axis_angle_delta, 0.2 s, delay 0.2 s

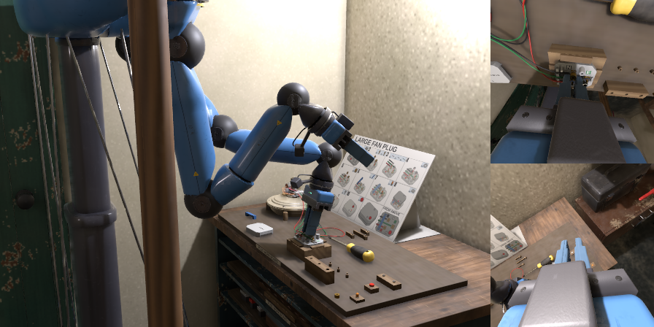R 463 -405 349, 69 -33 -64, -43 -90 0, 14. L 465 -147 88, -26 2 -97, -9 -100 0, 11. Base. Camera -318 -1448 638, 40 89 -23, 91 -41 -2

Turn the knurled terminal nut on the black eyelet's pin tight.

right position: 0.0 -0.1 0.0
left position: 0.3 0.5 0.0; rotation: 0.00 0.00 -1.00 48.7; gripper: 0.7
base: 0.0 0.0 0.0
